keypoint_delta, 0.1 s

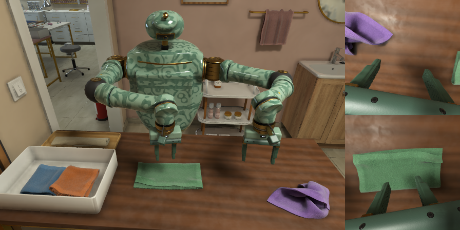R -28 569 651, -1 100 -2, -99 -1 -14, 50. L 302 540 603, 4 100 -7, -97 6 23, 85. Base. Camera 686, 0 51 86, 100 0 0

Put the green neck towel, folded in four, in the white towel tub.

R510498499503498496502500514 L522494494494500489508502522 B500500500
